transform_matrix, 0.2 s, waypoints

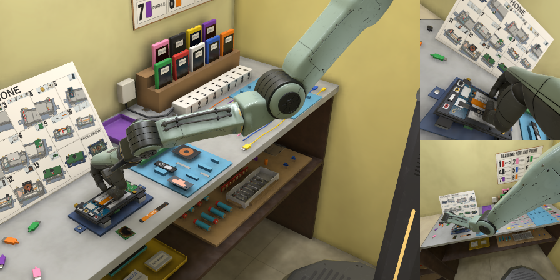R 556 491 30, 7 -1 -100, 98 -18 7, 2, tips 22 42 127, 24 73 131, 8 52 89, -13 48 80. Camera -282 1248 874, 48 -70 -52, -82 -57 1
matrix: 0.181 0.981 0.070 0.556 0.983 -0.181 -0.009 0.491 0.003 0.070 -0.998 0.030; gripper: 0.002; thumb: 0.022 0.042 0.127; index: 0.024 0.073 0.131; middle: 0.008 0.052 0.089; ring: -0.013 0.048 0.080

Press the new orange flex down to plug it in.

matrix: 0.182 0.981 0.071 0.558 0.983 -0.182 -0.016 0.490 -0.003 0.072 -0.997 0.031; gripper: 0.008; thumb: 0.024 0.036 0.133; index: 0.023 0.073 0.131; ring: -0.013 0.049 0.080
